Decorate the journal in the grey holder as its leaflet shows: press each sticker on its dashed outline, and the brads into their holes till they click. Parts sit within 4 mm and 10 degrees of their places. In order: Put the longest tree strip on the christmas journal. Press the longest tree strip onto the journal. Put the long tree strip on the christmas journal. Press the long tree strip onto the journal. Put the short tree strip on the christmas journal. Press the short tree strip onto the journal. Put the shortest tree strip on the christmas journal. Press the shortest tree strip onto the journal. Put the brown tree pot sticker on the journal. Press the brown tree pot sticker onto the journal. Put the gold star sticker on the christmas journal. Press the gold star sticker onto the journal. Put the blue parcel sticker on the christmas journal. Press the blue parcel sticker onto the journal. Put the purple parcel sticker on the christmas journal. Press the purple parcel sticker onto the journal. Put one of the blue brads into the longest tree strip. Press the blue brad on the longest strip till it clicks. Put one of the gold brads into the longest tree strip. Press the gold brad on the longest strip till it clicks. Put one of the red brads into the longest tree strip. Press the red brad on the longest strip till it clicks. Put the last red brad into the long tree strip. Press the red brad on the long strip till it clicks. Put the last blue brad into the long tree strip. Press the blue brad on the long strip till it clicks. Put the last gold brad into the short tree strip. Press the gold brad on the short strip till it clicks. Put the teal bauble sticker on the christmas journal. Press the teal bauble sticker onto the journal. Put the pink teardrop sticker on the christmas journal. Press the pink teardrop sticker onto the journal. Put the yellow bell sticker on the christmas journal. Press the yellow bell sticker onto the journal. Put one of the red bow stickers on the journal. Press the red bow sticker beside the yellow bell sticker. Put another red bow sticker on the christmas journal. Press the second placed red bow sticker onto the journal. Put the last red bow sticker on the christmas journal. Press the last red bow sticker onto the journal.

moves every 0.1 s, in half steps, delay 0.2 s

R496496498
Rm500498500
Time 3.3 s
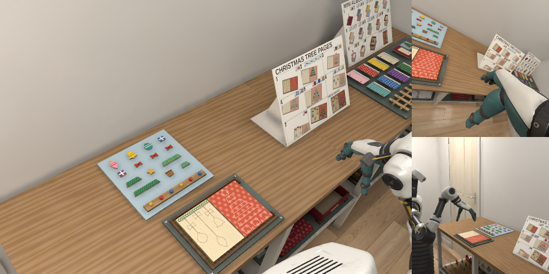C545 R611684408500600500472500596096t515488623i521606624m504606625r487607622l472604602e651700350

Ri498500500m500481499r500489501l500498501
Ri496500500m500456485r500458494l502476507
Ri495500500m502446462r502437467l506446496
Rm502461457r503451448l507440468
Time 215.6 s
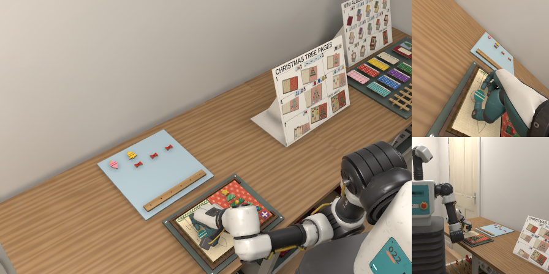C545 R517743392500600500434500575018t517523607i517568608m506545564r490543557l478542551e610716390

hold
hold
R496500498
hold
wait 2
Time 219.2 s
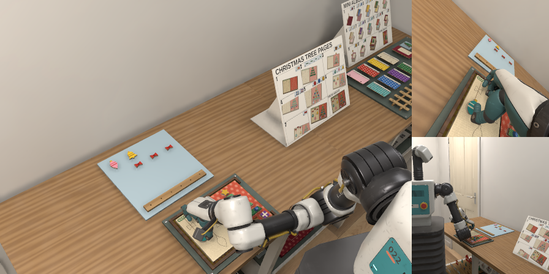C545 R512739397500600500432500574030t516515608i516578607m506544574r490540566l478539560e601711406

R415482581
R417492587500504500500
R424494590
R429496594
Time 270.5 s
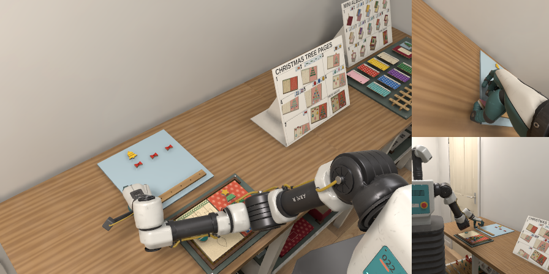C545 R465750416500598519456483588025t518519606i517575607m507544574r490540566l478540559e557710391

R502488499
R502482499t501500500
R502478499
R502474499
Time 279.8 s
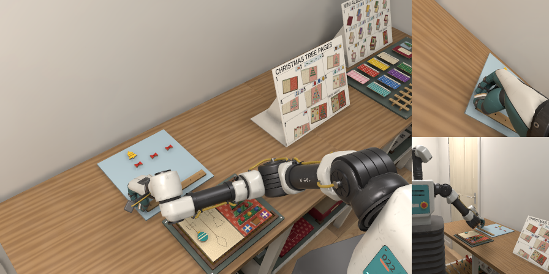C545 R470746416500600500433500575012t516533624i521559625m504560625r488555622l472557610e566701413

hold
hold
Rt499498501i500504501m500502501r500506499l500508500
hold
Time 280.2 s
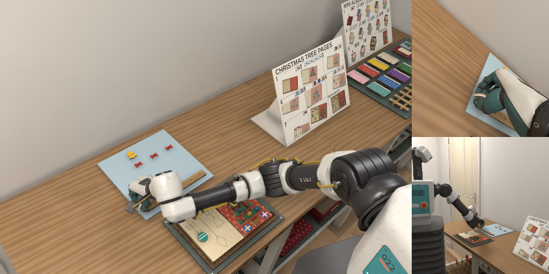C545 R470745416500600500433500575012t516533624i521559625m504560625r488555622l472557610e567701413

Rt500499500m500502500r500507500
hold
hold
hold
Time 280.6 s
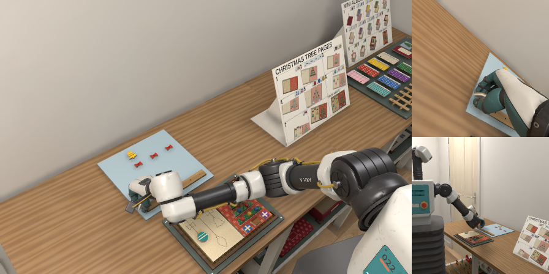C545 R470745416500600500433500575015t515532625i521562626m504562626r488561621l472565610e567701413

hold
hold
hold
hold
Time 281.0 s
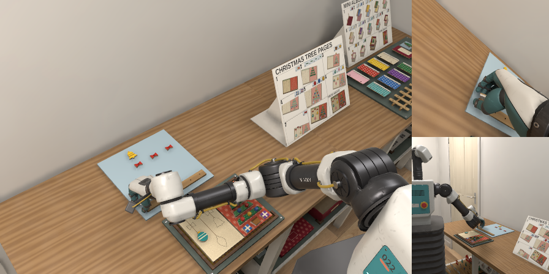C545 R470745416500600500433500575016t515531624i521562626m504563625r488563621l472565610e567701413

hold
hold
hold
hold
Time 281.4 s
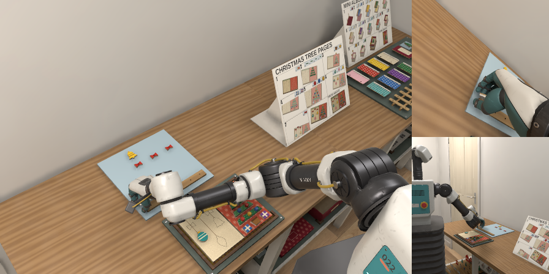C545 R470745416500600500433500575016t515531624i521562626m504563625r488563621l472565610e567701413

hold
hold
hold
hold
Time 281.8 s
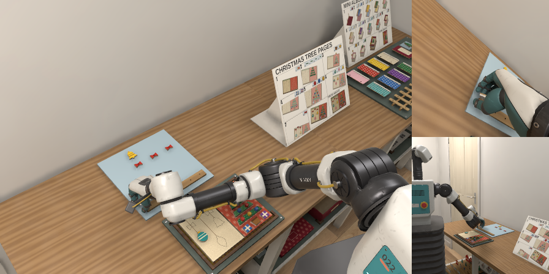C545 R470745416500600500433500575016t515531624i521562626m504563625r488563621l472565610e567701413

R501494497t500493500i500507500m500507500r500507500l500507500
R501492497
R501488497
R502486496
R505484497
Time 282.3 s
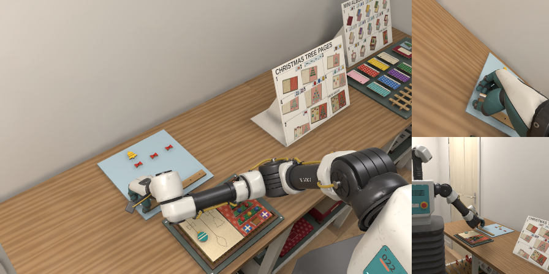C545 R470745416500600500433500575028t515526624i521569626m504569625r487569621l472571610e567701414

R508484497
R513486502
R514490503
R512494504
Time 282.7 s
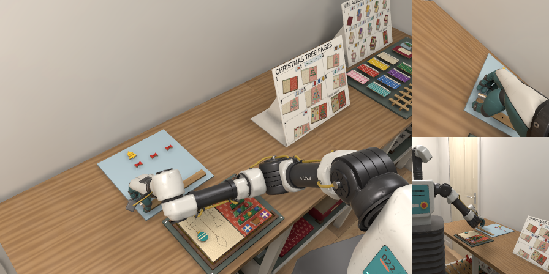C545 R471743415500600500433500575030t515525624i521569626m504570625r487570621l472572610e567700415

R508496502
hold
hold
hold
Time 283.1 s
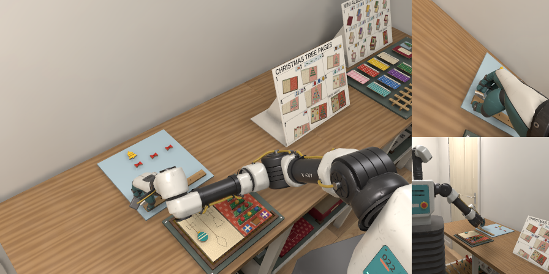C545 R473742416500600500433500575030t515525624i521569626m504570625r487570621l472572610e569697419

R502498499
R505498497
R507496496
R507496493
R507496493
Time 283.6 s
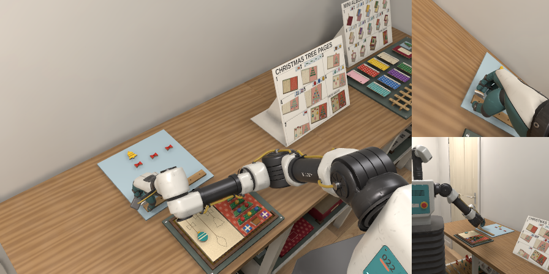C545 R474742416500600500433500575030t515525624i521569626m504570625r487570621l472572610e569697419

R506498491
R506498491
R506498491
R506496491
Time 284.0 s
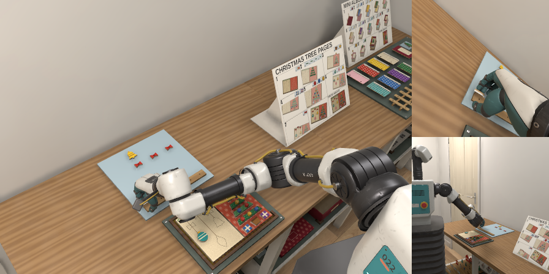C545 R475742415500600500433500575030t515525624i521569626m504570625r487570621l472572610e570698419

R506496491
R506498491
R506498491
hold
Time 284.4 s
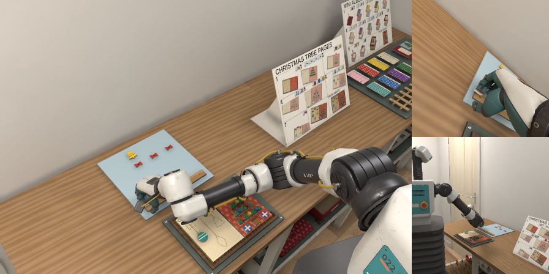C545 R476742414500600500433500575030t515525624i521569626m504570625r487570621l472572610e571698419

hold
hold
R501490497
R501482497t500494500i500506500m500506500r500506500l500506500
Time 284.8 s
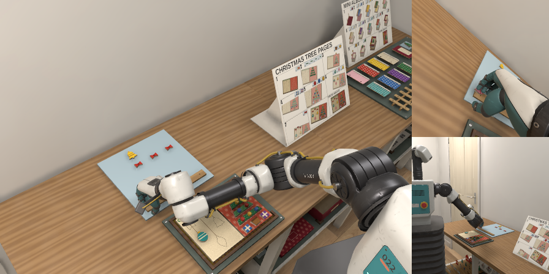C545 R477742413500600500433500575030t515525624i521569626m504570625r487570621l472572610e571698418

R501476497t500487500i500513500m500512500r500512500l501510500
R502474499i500511500m500511500r500511500l501509500
R498474501500492500500l500507499
R493478504500482500500
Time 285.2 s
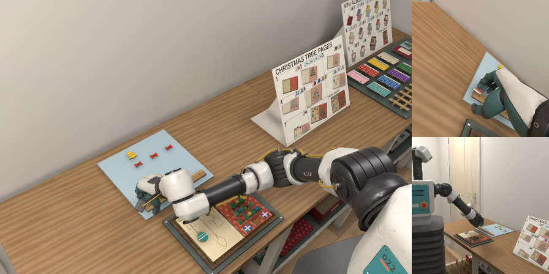C545 R477738413500600500433500575051t515514624i521580626m504580625r487580621l473581610e570696421

R488486507500470500500
R486492508500464500500
R485496507498464501500
R489496505498470501500
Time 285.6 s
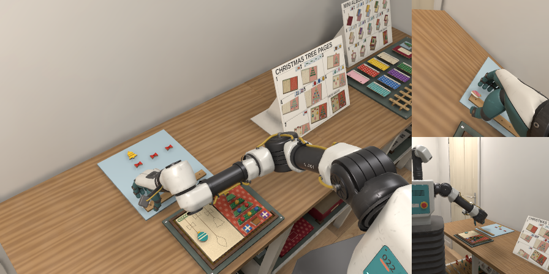C545 R475736414500600500423500564055t515512624i521582626m504582625r487582621l472585609e570689427

R492498503500480500500
R496496500500488500500
R497498499
R499496498500498500500
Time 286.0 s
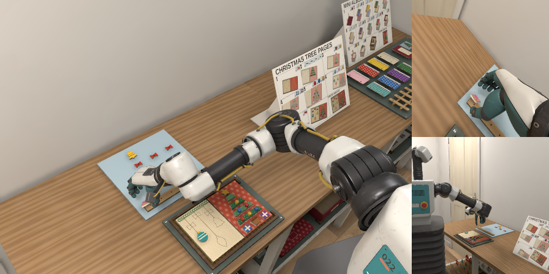C545 R473736416500600500412500548055t515512624i521582626m504582625r487582621l472585609e569676436

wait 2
Rt500499500i500501500m500499500
Rt500494501i499507501m500490497r500494499l500498501
Rt500486501i497516501m501471480r501474488l502484499
Rt500481499i495520498m502466462r502462468l506460484
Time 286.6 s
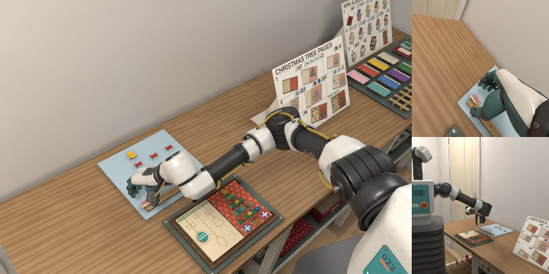C545 R473736416500600500412500548056t515511624i521583626m504581625r487582621l472585609e569675436

Rt500483498i495515497m502477458r502468455l506458461
Rm501491472r502486461l504475458
Rl501495472
Rm500499496l500501488
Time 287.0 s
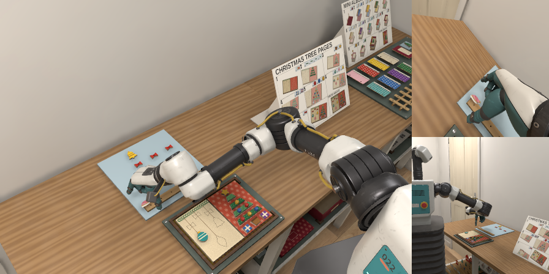C545 R473736416500600500412500548069t515490624i516604625m506545582r490540580l479539580e569675436

Rr500500498l500501496
Rr500500498l500501497
Rl500500498
hold
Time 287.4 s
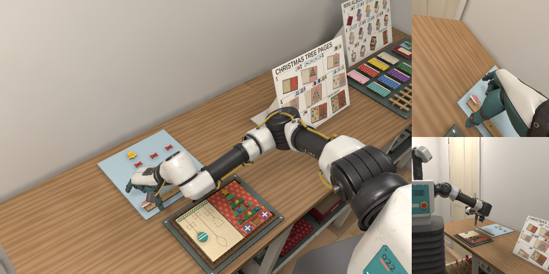C545 R473736416500600500412500548072t515488623i515606624m506543575r490540566l478539560e569675436

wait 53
R502498499t500503501i500498501
R503498501499502498500t500515501i500483500
R504498502497504495500t500515500i500483499
R509496506494506490500t500511499i500487495
R514496510491508485500t500508493i501487483
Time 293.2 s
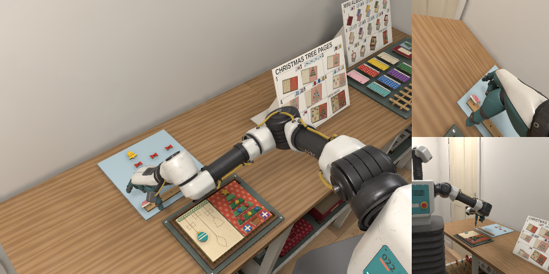C545 R473736416500600499412501548063t515493624i515599625m506543575r490540566l478539560e569674437

R516500514491510482500t501511486i501489485
R516504514491510482500t501510485i501491490
R510510508493506488500t501511489i500498498
R504514502t500509495i500495500
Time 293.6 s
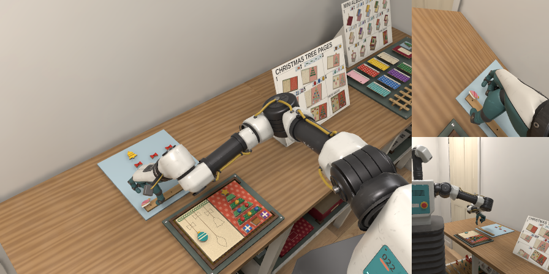C545 R476736418511599493416513553032t516513614i516577608m506543575r490540566l478539560e565664440

R503514498t499500500i500498499m500500499
Rt500501500i501497500
R501498497t500502499i500498500
Rt500502499i500500501
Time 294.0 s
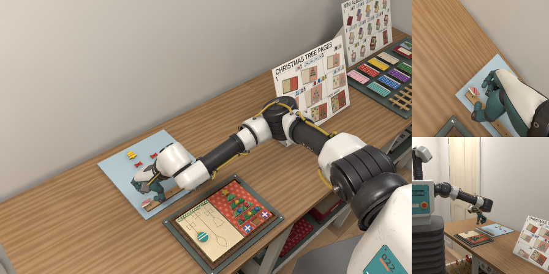C545 R477739419514598490418517554023t516519607i517572607m506543574r490540566l478539560e566669438

Rt500502499i500497499
Rt501500500i500499500m500500501
Rt501502499i501497499m500501500
Rt500501500i500501500
hold
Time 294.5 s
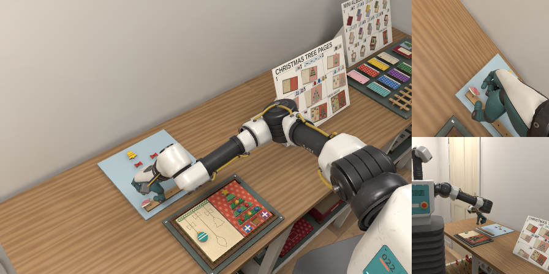C545 R477739419514599490417517554018t517523606i517569607m506544574r490540566l478539560e566670438

Rm500500501
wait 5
R502498499
R502510499
R500522500
R502528499
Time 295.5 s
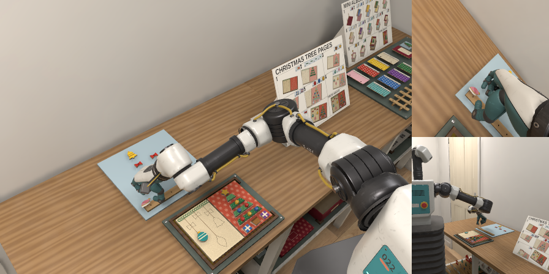C545 R477739419514599490417517554019t517523606i517570607m506544575r490540566l478539560e567671437

R502524499
R501512497
hold
R501498497
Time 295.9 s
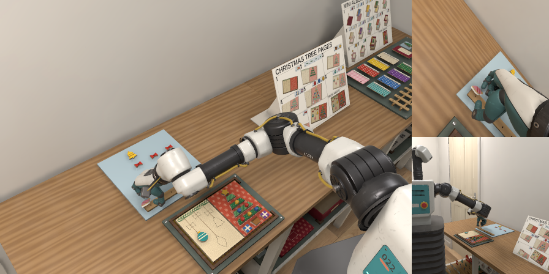C545 R477745419514598490418517554019t517523606i517570607m506544575r490540566l478539560e569680433

hold
hold
R502500499
R502504496
R502508496
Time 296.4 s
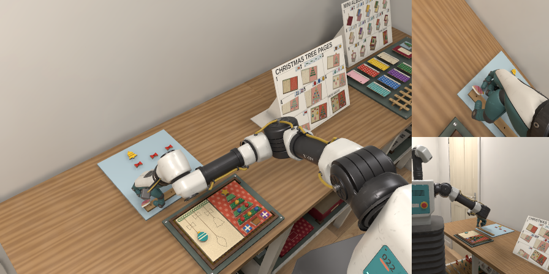C545 R477745419514599490417517554019t517523606i517570607m506544575r490540566l478539560e569681433

R502506496
R501504497
R500502500
R498502501i500500501
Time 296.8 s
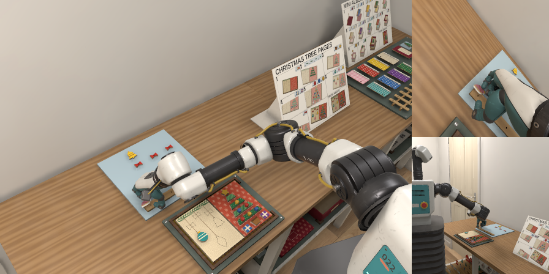C545 R477747419514599490418517554019t517523606i517570607m506544575r490540566l478539560e569683432

R496500505
R494498506
R494498506
R494496506
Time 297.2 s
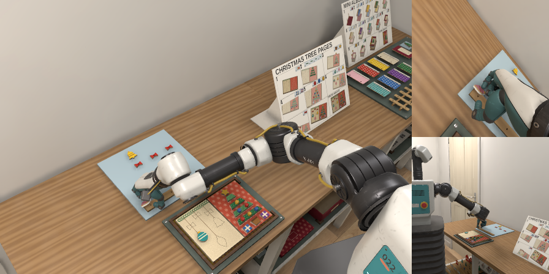C545 R477747419514599490417517554019t517523606i517570607m506544575r490540566l478539560e569684431

R494496506
R493498507
R491500508
R489500509
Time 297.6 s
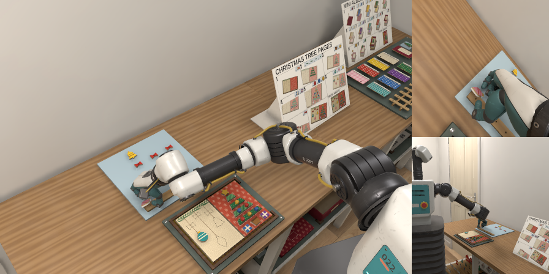C545 R476747421514599490417517554019t517523606i517570608m506544575r490540566l478539560e568684431

R490498511
R494496506
hold
hold
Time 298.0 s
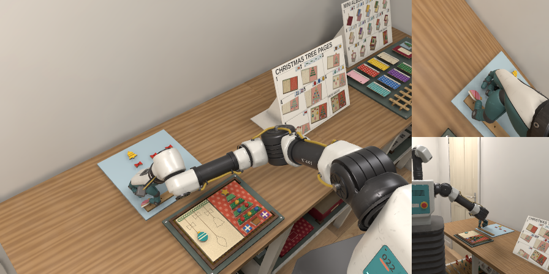C545 R473748423514598490418517554019t517523606i517570608m506544575r490540566l478539560e567685429

hold
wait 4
R504494495500498500500
R508492490500494500500t500502500i500497499m500500499
R508492486t501500500i500499499
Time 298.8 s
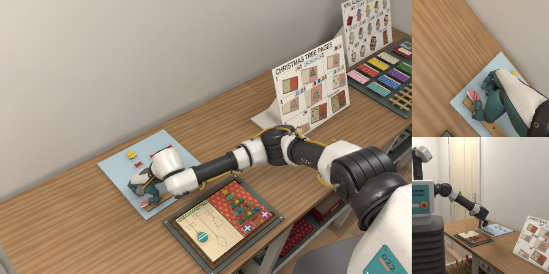C545 R473748423514599490417517554019t517523606i517570608m506544575r490540566l478539560e567685429

R504494483t500502499i500497499
R499498484t500501500i500500501
R497500488m500500501
R494502494i500501500
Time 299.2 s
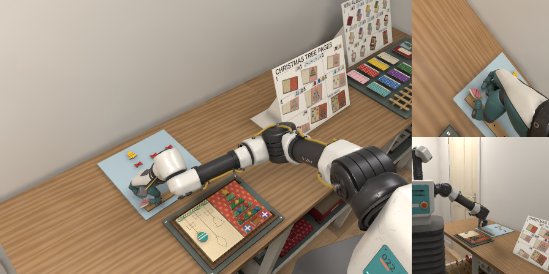C545 R474747421514599491416517552017t517524606i517569607m506544574r490540566l478539560e568684430

R491502501
R492502503
R494502501
R496500500
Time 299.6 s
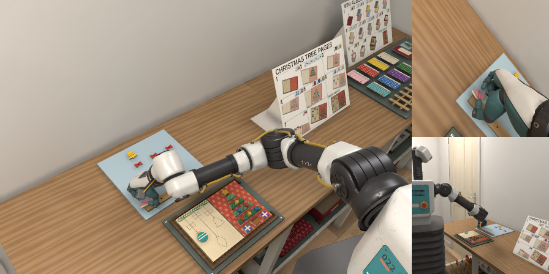C545 R473748420515598491416517552016t517525606i517569607m506544575r490540566l478539560e567687427

R500500500
hold
R502498499
hold
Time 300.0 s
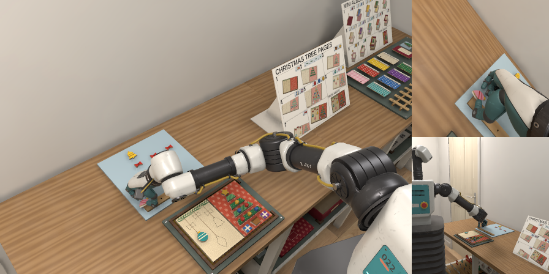C545 R472749421514598491416517552016t517525606i517569607m506544575r490540566l478539560e566688427

hold
hold
R502498496497498492500
R503500493495496489500
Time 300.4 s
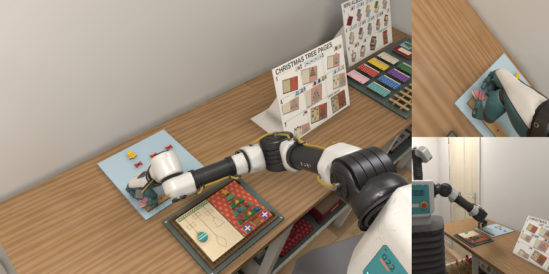C545 R472749421514599491416517552016t517525606i517569607m506544575r490540566l478539560e566688427

R501498494495496492500
hold
R501498497
Ri500500501
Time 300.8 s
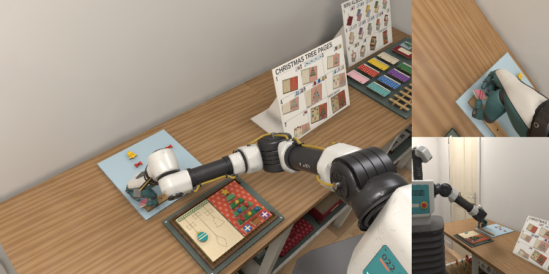C545 R472749420520597488416523549016t517525606i517569607m506544575r490540566l478539560e565688426

Rt501505500i501496501
hold
Ri500495500
Ri500495500
Rt500497500i500499500
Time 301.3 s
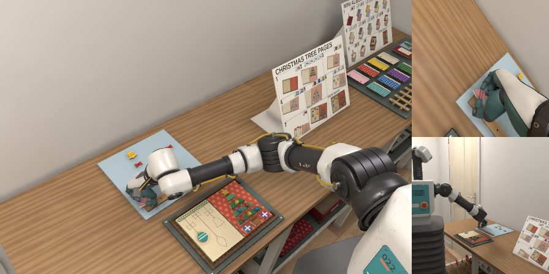C545 R472749420520597488416523549011t517529606i518566608m506544575r490540566l478539560e564688426

Rt500499499i501498499m500500498r500501498l501501498
Ri500499499m500500497r500500497
Rt500502499i500497499m500500497r500500497l501500497
Rt500502500m500500497r500500497l500500498
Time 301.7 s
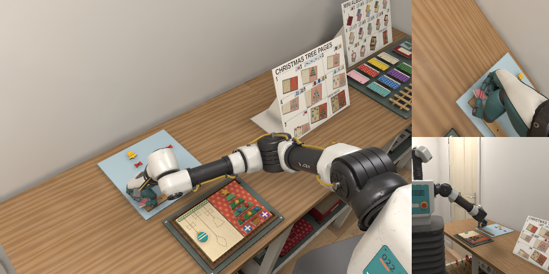C545 R472749420520597488416523549012t517528606i518564608m506544574r490540565l479539559e564688426

Rm500500497l500500498
Rr500501498l500501499
hold
R500496500m500500499
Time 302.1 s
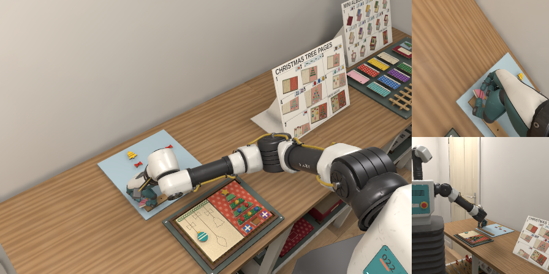C545 R472749420520597488416523549010t518529606i518564607m506544569r490540561l479540555e564689426

R498494504
R494492509501500502500
R489492516503500505500
R486496523507498512500
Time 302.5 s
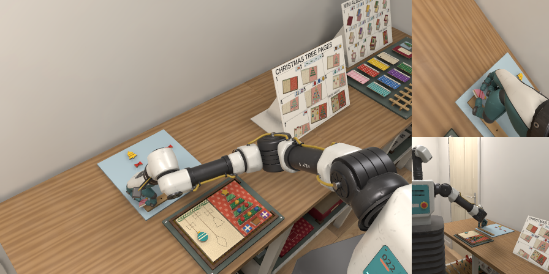C545 R472749421520597488416523549010t518529606i518563607m506544568r490541561l479540555e564688426

R483496529512496519500
R481498533514496522500
R481498533511496521500
R484502527508496516500
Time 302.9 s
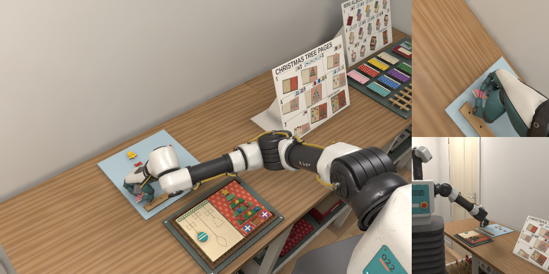C545 R468748427509599495413510549010t518529606i518563608m506544568r490541561l479540555e565687427

R489502516505498508500
R495504508
R497502502
Rt499502499i500498500
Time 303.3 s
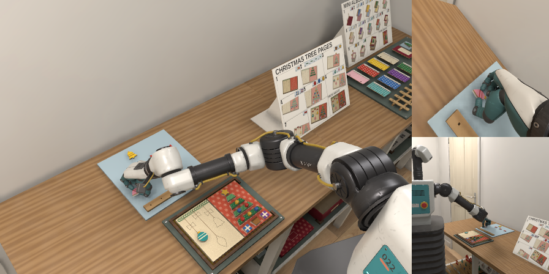C545 R465749431502600499412502547009t518529606i518563607m506544568r490541561l479540555e566688427

hold
hold
R500498500
hold
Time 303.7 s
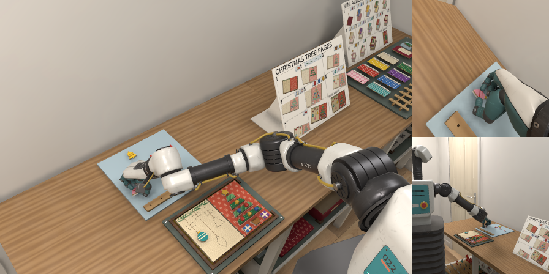C545 R465749432502600499412502547009t517530606i518563607m506544568r490541561l479540555e566688427

hold
hold
Rt500501500
Ri500499500
Rt500499500i500501500
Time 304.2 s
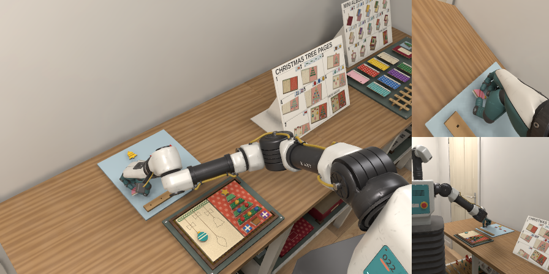C545 R465749432502600499412502547009t517530606i518563608m506544568r490541561l479540555e566688427

Rt500497501i500503500
Rt499495500i499505500
R501498497t499493500i499507500m500500502r500500502l500500501
Rt500496500m500500504l500499502
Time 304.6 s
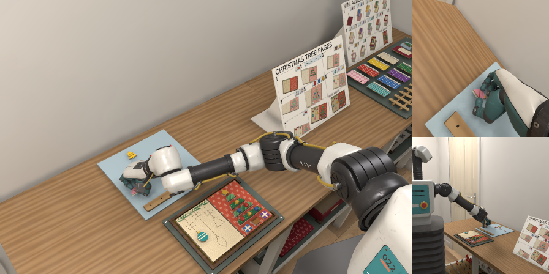C545 R465749432502600499412502547012t517528607i518565608m506544568r490541561l479540555e566688427

Ri500502500m500500504l500499503
Rm500500503r500500502
R502490499501500502500m500500502l500500502
R502482499502500503500r500500502
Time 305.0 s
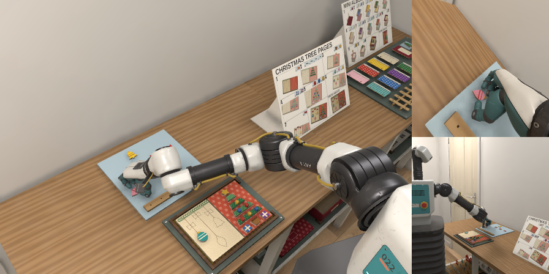C545 R464749432502600499412502547020t517523607i517571608m506544572r490541562l479540557e566688427

R506468506502500503500m500500501r500500502
R511458514
R511464514
R506480506
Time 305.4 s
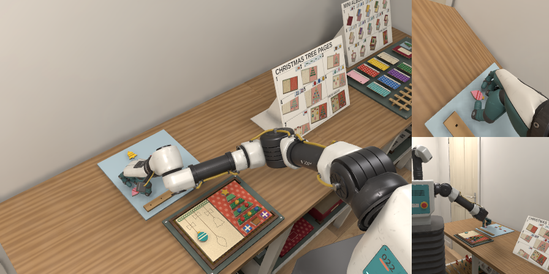C545 R465746433500600500412500548019t517523607i517571608m506544574r490541565l478539559e567681432

hold
hold
R502488499
R499476498
